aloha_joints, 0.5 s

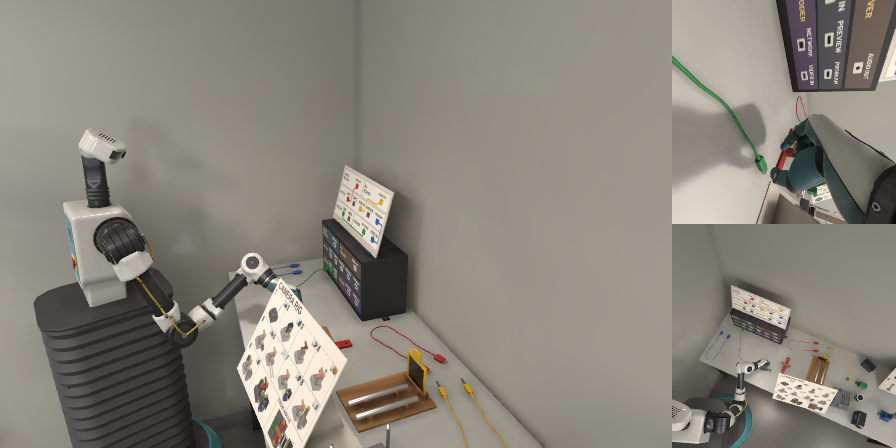R joints 18 7 107 -37 -90 -8, 449 -405 54, -23 -62 -75, 95 -31 -3, 17, tips 15 24 125, 15 69 126, 6 44 74, -10 40 66, -22 39 60. Torso joints 317. Base. Camera -176 -1496 824, 56 76 -33, 80 -60 -2
[0.307, 0.120, 1.866, -0.643, -1.575, -0.135, 0.18, 0.015, 0.024, 0.125, 0.015, 0.069, 0.126, 0.006, 0.044, 0.074, -0.010, 0.040, 0.066, -0.022, 0.039, 0.060, 0.317, 0.000, 0.000, 0.000]

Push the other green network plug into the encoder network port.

[0.280, 0.116, 1.867, -0.731, -1.602, -0.054, 0.18, 0.015, 0.024, 0.125, 0.015, 0.069, 0.126, 0.006, 0.044, 0.075, -0.010, 0.040, 0.066, -0.021, 0.039, 0.060, 0.317, 0.000, 0.000, 0.000]
